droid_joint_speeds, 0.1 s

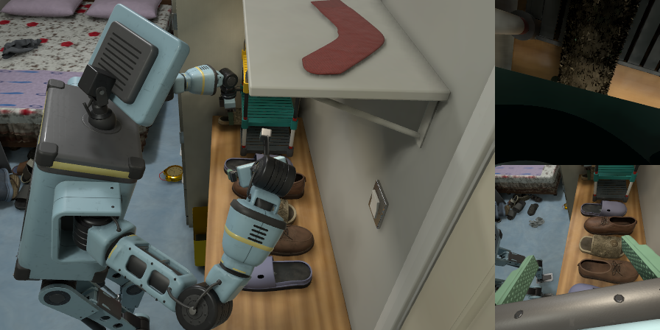R joints 98 53 -33 101 -56 91 -36, 444 -215 446, 5 81 -58, 99 3 12, 110. L joints 93 49 -72 36 83 -78 -25, 585 583 47, 9 -3 -100, -17 -99 1, 45. Torso joints 450. Base. Camera 181 -1005 1152, 23 73 -64, 96 -26 5

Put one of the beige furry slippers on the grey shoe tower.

[0.00, 0.00, 0.00, -0.01, 0.00, 0.00, -0.01, 0.00, 0.02, -0.04, -0.01, -0.05, -0.01, -0.01, -0.02, 0.23, 0.000, 0.000, 0.000, 0.00]
